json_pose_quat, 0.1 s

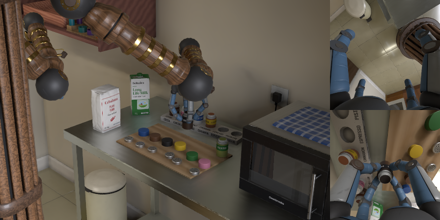R 661 -303 91, 0 0 -100, -59 80 0, 38, tips 0 -29 178, 29 0 178, 0 29 178, -29 0 178. L 439 270 163, 0 0 -100, 0 -100 0, 195, tips 0 110 179, 110 0 179, 0 -110 179, -110 0 179. Camera -1085 -1247 988, 79 47 -40, 52 -86 0
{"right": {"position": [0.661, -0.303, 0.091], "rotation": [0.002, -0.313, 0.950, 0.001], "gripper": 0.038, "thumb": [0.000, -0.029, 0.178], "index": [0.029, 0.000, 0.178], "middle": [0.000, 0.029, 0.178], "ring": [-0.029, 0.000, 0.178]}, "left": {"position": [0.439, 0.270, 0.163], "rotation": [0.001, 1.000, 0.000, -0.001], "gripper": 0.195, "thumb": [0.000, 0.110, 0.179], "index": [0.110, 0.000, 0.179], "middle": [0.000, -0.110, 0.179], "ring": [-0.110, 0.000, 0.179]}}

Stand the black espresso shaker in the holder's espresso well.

{"right": {"position": [0.673, -0.353, 0.096], "rotation": [0.000, -0.312, 0.950, -0.001], "gripper": 0.024, "thumb": [0.000, -0.017, 0.171], "index": [0.011, 0.000, 0.169], "middle": [0.000, 0.010, 0.169], "ring": [-0.011, 0.000, 0.168]}}
